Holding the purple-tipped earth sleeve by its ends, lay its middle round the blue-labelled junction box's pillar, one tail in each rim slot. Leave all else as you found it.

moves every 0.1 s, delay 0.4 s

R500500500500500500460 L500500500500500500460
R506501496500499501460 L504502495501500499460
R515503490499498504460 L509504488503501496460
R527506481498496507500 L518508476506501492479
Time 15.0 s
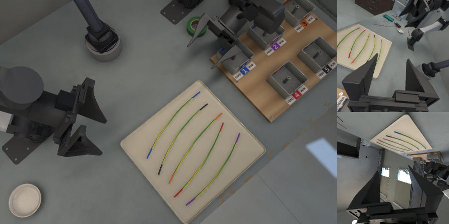C572 R467651282579559486501522598075 L520650334433525430426477563075

R538507473497494509500 L524511466508502489500
R545508468496492509500 L526514461509503487500
R548509466496490510500 L527515460511503485500
R549514465498489513500 L527517459513504483500
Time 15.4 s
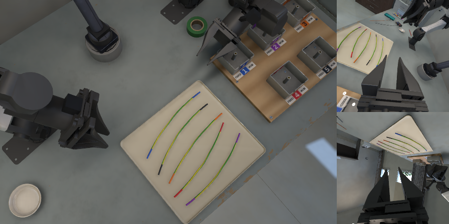C572 R470653280576563486499523597029 L522651331433529431426477563028

R548516465499489514500 L526519460513505482500
R548519466500487515500 L526524460515506480500
R545523470501485516500 L526528461516507478500
R541530474503483518500 L524532464518508474500
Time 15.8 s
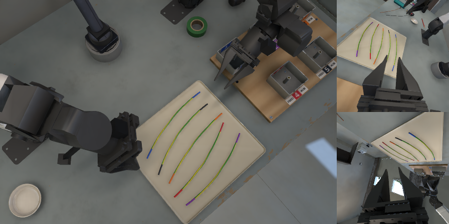C572 R486658269567573491485526595029 L532656316438548438424483562028

R536535478505481520500 L521536470519510470500
R526535485507482518500 L514534480518510471500
R514530493507485513500 L508528489515509477500
R504521499506490508500 L503519496511506485500
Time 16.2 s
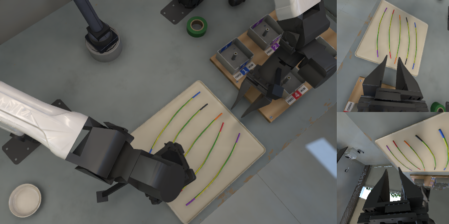C572 R505664256552585500464522591029 L543665301452575454425492565028

R502511500 L501511498
hold
L499503499
R502503499501500500496
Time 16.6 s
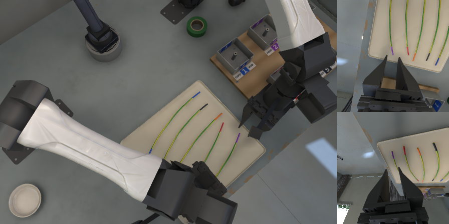C572 R513676251531594516442505581029 L549676293478595476432502573028

R501509498503502502500 L497508497500502500500
R501520496507506506493 L492518494500504502497
R500527496507506506500 L490524493500503503500
R498528496505504504500 L491526496
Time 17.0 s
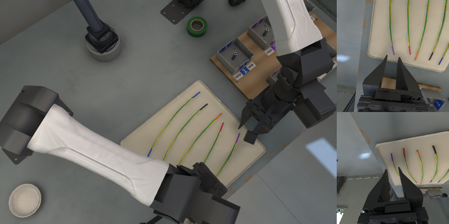C572 R513677251529594518440503580029 L549677293481596479432503574028

R496523499502501502500 L494523500
R496520500502500502493 L497521502503500501493
R496518500502500503500 L497518503
R496516501 L498514503503500500500
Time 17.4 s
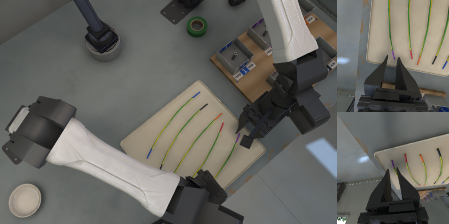C572 R514684250525594523444495583020 L547682291479595478434502575025

R496515501502500503493 L497513503503500500488
hold
L498512503503500500497
hold
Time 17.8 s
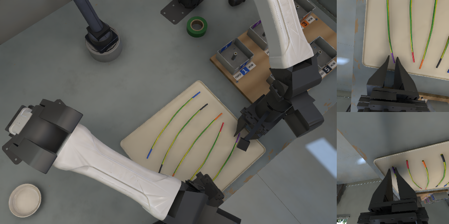C572 R513687250525594523445494583013 L547686291479595479434502575018

hold
R498503502500500503500 L499501500502500499500
R503485503497500502500 L499483495500500496500
R501471506495500502500 L495469496500500494500
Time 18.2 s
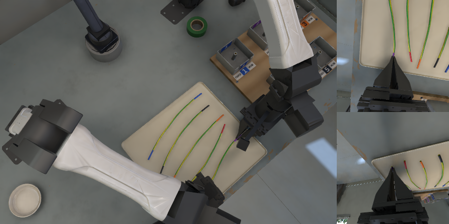C572 R513687250525594523445494583003 L546686291478595480434501575001

R497465511494499503500 L489461501501500493500
R494469512496499503500 L489464503501500494500
R498476506497500500500 L494474500
R502485501
hold
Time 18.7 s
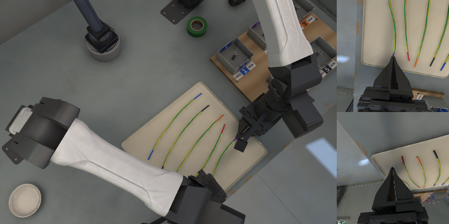C572 R513682252521596520445494583003 L545681291482597482435502576001

hold
R504487502497497498500 L502490501497503497500
R507481507494493497500 L505486506494508494500
R510475515491487496500 L506479513491515491500
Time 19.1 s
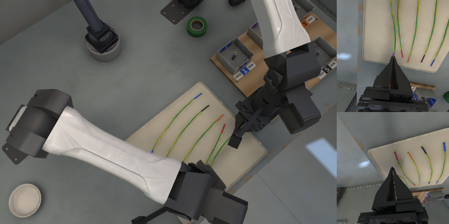C572 R511677254518597518444494583003 L543675292485598484435503576001

R512469522488483496500 L509474519490521489500
R514467528487480495500 L513471524490523487500
R516467532486479495500 L515472527490524486500
R519469538486477494500 L515475531491524485500
R523471544486476493500 L515476534491523485500
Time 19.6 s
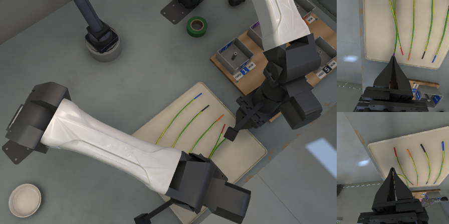C572 R513674257518597514438500578003 L544672294489597479443511582001

R524472548488475492500 L515479536492522486500
R525473549488475490500 L516481537494520488500
R524477549490476490500 L516485537495518490500
R526482551491477490500 L514489538496516492500
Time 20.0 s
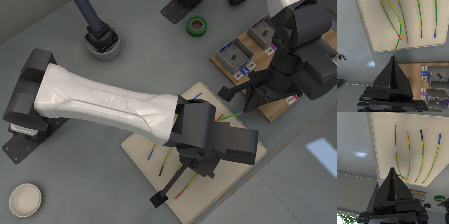C572 R518664269520598503419515557003 L548662304497595470475529593001

R527489552492478491500 L512492538497515493500
R529495553493479491500 L510493537497515494500
R530502554496479492500 L509496536497516496500
R529505554497478492500 L508499535497516497500
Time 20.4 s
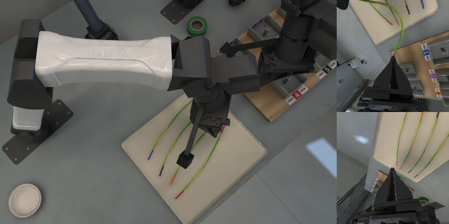C572 R527657288529596497408529525003 L555655318503593462507538592001

R530507555498478491500 L506506531496517499500
R530508554499478490500 L504512527495519501500
R528509547499481491500 L502514521495518503500
R522509537499484493500 L501512515495515503500
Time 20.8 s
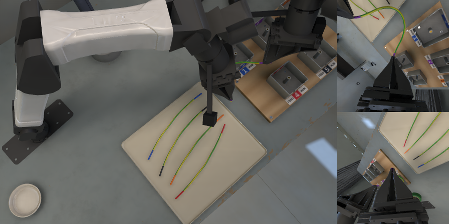C572 R537654308541591499409541496003 L560653332503591458528539588001

R514507524500490496500 L499510509496510503500
R508504513500495498500
hold
hold
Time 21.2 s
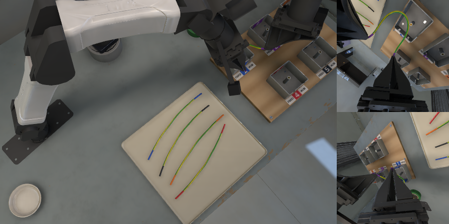C572 R547657327550586510419550471003 L562656342494588453548543576001

R504504503 L498505501500500503500
R505517498502503501500 L500515503496498508500
R506531493504507502500 L501525504493497513500
R504537493504506502500 L501529501494498512500
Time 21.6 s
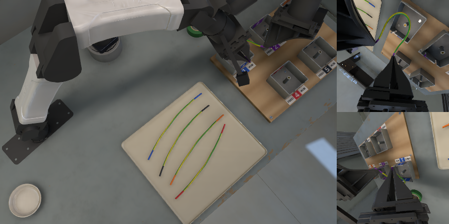C572 R549659332552585513423553465003 L562658344489586451554547570001

R504534493503503502500 L500525495497499508500
R505528493503500502500 L502520491499500505500
R507525493505500501500 L505517490500500504500
R507523494506500501500 L503515489502500506500
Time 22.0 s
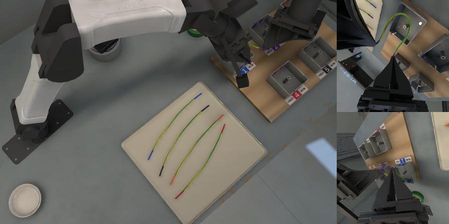C572 R551662331552584513421553469003 L563662345484583447549554569001

R507521495507501502500 L501512489502501508500
R507518497508500502500 L501509488502501509500
R507516497508500501500 L500507489501501509500
R507512498508500500500 L499504490501501507500
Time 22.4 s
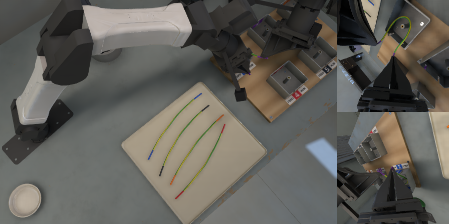C572 R553671329552584517420554474003 L564670343478581445544558568001

R505511498506500500500 L499503491500501506500
R502510499504500501500 L499502493500500505500
R500510499 L499501496
hold
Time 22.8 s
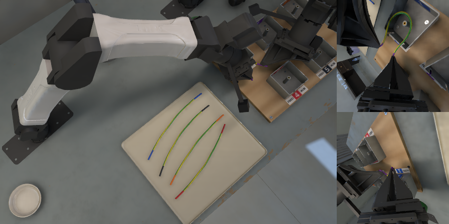C572 R556676328551582525420556479003 L565675339469580448539560570001

hold
hold
hold
R500512498502502505500 L499502499502500502500
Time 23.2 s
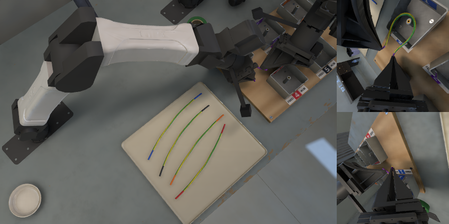C572 R557676328552580530421558482003 L565676338465579449536561570001

R500514497504503508500 L500505500504499502500
R500514496505503509500 L504508500505496503500
R501510496506502507500 L506509499504494503500
R502506497505502504500 L506507498
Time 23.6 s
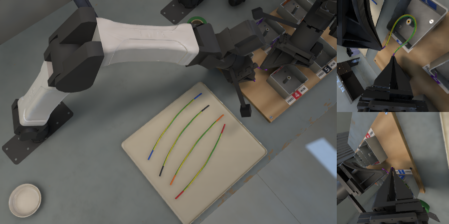C572 R557676328552580530421558482003 L564676338465579449536561570001

L504503499501498501500
hold
hold
L503502502500496499500
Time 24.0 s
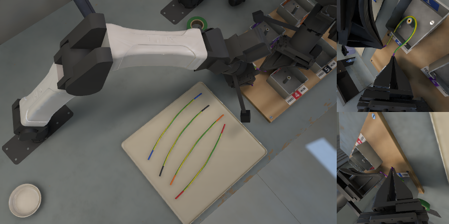C572 R557681327544583533415550487003 L565678338465580451531559575001

L502502504500495498500
L500502505499497498500
L500500503498499497500
L501499502498500497500
hold
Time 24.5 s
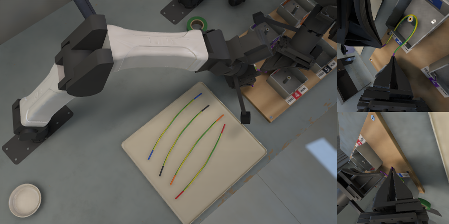C572 R557680326544583534414550488003 L566679338465580451529559575001

L501498501499500499500
hold
R501503500501500500515 L501498501499500499516
hold
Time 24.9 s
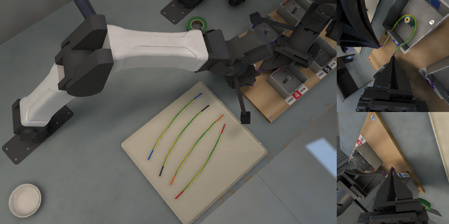C572 R557680326544583534414550488003 L566680339468580449529559575001

hold
hold
R499503499 L502496501
R496494500 L505491502
R491483501500500500504 L510484504499500499505
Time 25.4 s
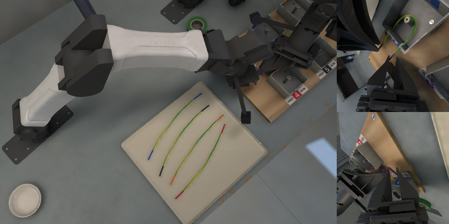C572 R557680327545583534415551488018 L566680339468580449529559575017

R485469499 L516475507
R481457497501500498523 L521468511499500499522
R480445495501500497500 L523461514500500500500
R479440495501499497516 L523458515501500500516
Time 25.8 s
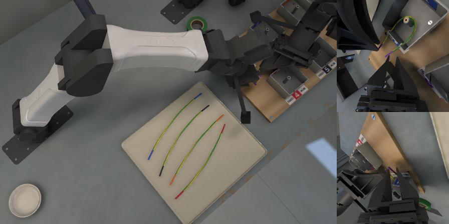C572 R557680327544583534414550488019 L566679340468580450529559575018

R481446495500499498500 L519462513501499500500
R485457496 L514470511
R492472497 L508484507500499500500
L504494504
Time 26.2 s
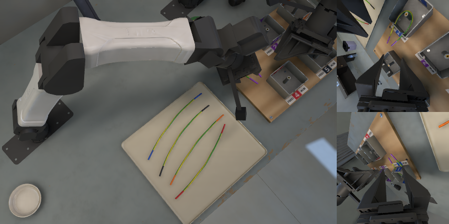C572 R550665325546582534415552488056 L573666344469580449530559575055

L502500502
hold
hold
hold
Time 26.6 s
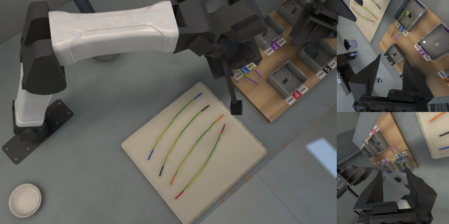C572 R545654323545582534415551488060 L578655347470580449529559575060

hold
hold
hold
hold
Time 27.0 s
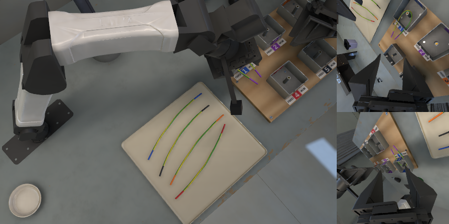C572 R545654323545583534415551488060 L578655347470580449529559575060

hold
hold
hold
hold
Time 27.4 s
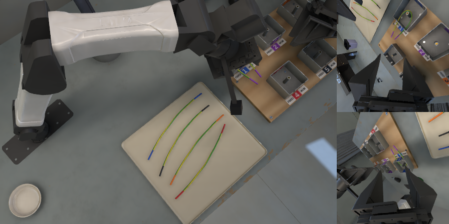C572 R545654323545583534415551488060 L578655347470580449529559575060

done
